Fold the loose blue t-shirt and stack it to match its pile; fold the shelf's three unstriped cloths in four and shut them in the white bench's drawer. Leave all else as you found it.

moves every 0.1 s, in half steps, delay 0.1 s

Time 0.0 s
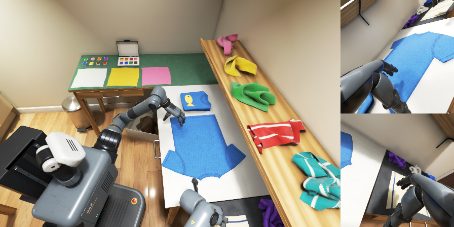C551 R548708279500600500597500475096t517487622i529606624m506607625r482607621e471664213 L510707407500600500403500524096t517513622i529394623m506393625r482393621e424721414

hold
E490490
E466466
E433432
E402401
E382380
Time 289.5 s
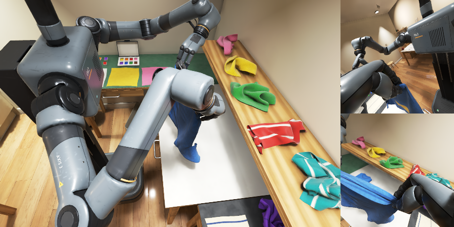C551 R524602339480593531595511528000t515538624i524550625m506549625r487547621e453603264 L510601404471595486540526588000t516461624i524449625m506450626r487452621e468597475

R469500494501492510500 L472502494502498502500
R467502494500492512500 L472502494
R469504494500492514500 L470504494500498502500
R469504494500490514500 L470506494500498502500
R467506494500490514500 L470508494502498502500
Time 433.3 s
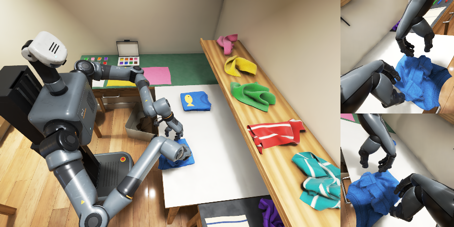C551 R515701344480598496579519559033t517522623i526572624m506572624r485572621e442668273 L508702375479598496405480525034t517479624i526428625m506428625r485428621e449661461

R518506504498500516500 L518506502496500516500
R515508506498500518500 L514508502496498516500
R515508506496502518500 L514510502498498518500
R514510504496502520500 L512510499498498518500
R510510501496502520500 L510512499496498518500
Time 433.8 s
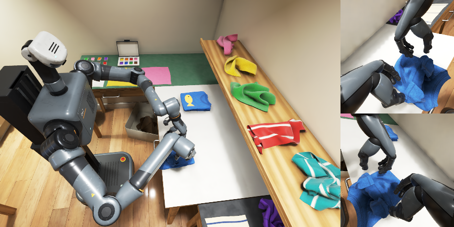C551 R519703345463593493575534557033t517522623i526572624m506572624r485572621e450667281 L512704375463593493410465525034t517479624i526428625m506428625r485428621e451660456

R506512501496502514500 L506514501496498514500e505494489
R502514502497500510500 L502516502499500510500e503496492
R500520500 L500520502
R498526500 L498526500500500502500
R498524500 L498528500
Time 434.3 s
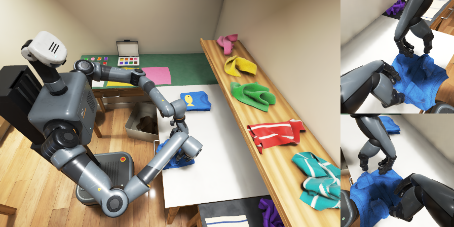C551 R520707345454588491571543555033t517522623i526572624m506572624r485572621e453668284 L513708375454588491413457525034t517479624i526428625m506428625r485428621e452661454

R498522500 L498524500
R498514500 L496514500
R496506500 L496506500
R490502499 L492502499
R486500498 L488500499
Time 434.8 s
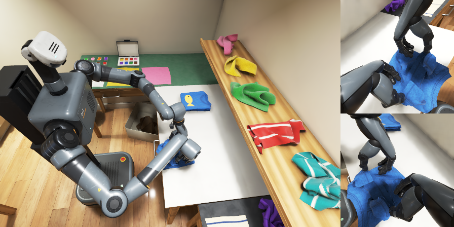C551 R519712345454588491571543555033t517522623i526572624m506572624r485572621e452669283 L512713375454588491413457525034t517479624i526428625m506428625r485428621e451663454

R484498498 L484500498
R482498498 L482500498
R482500498 L482500498
R482500496 L484500498
R482500496 L484500498
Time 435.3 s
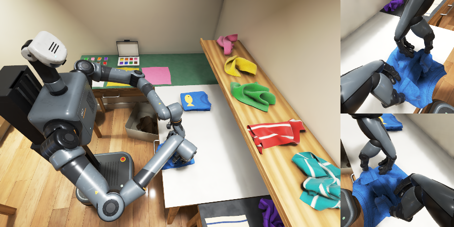C551 R514712345454588491571543555033t517522623i526572624m506572624r485572621e448670280 L508713374454588491413457525034t517479624i526428625m506428625r485428621e450664456

R484500498 L486500498
L492500499
hold
R500500500
hold
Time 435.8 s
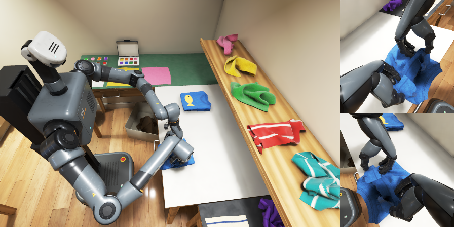C551 R512712344454588491571543555033t517522623i526572624m506572624r485572621e447670279 L505713374454588491413457525034t517479624i526428625m506428625r485428621e449665457

hold
hold
hold
L500498500
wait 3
R496500500t500504500i500496500m500495500r500495500 L496500500t500494500i500505500m500506500r500505500
L494502501
R494500497r500495500 L494502501t500494500i500505500m500506500r500505500
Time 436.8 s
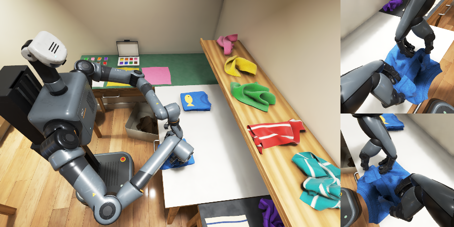C551 R511712344454588491571543555030t517524623i526570624m506570624r485570621e447670279 L505713374454588491413457525029t517476624i526430625m506431625r485430621e449665457

R494500497t500503500i500496500m500495500r500495500 L494502501t500495500i500505500m500506500r500505500
R494502497r500495500 Lt500496500i500505500m500506500r500505500
R494502497t500503500i500496500m500495500r500495500 L496502501500498500500t500496500i500505500m500506500r500505500
R494502499i500496500m500495500r500495500 L494502501t500496500i500505500m500506500r500505500
R494502499t500503500i500496500m500495500r500495500 L494502501t500496500i500505500m500506500r500505500
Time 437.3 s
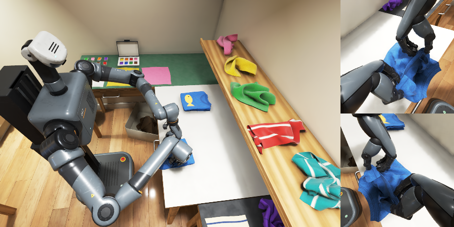C551 R510712343454588491571543555019t517528623i525565624m506563624r486562621e446670277 L503714374454588491413457524014t517469624i525438625m506440625r486437621e449665458

Rt500503500i500496500m500495500r500495500 L494500501t500496500i499505500m500506500r500505500
R496500498t499503500i500496500m500495500r500495500 L494500501t500495500i499506500m500506499r500505500
R494500497t499503500i500496500m500495500r500495500 L494502501t500495500i499506500m500506499r500505500
R494502499t500503500i500496500m500495500r500495500 Lt500495500i499506500m500506500r500506500
R494502499502502500500t500504500i500496500m500495500r500494500 L494502501t500494500i499507499m500505500r501506500
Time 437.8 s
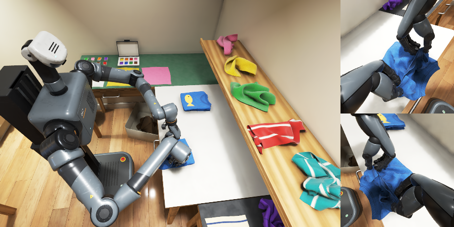C551 R509712343454588491571543555008t517532623i525559624m506556625r487555621e445670277 L502714374454588491413457524001t517464624i524445625m506448625r487445621e448666459

R494502497t500504500i500496500m500495500r501494500 Lt500493499i499507498m500505499r501506500
R496500498500500500500t500504500i500495500m500495500 Lt501489497i499507498m500505498r500505500
Rt500504500i500495500m500495500 L498500500t503474490i499515494m500510495
Rt500505500i499494500 Lt505462481i498522489m500514492
Rt500507500i499493499 Lt506459477i498525487m500515491
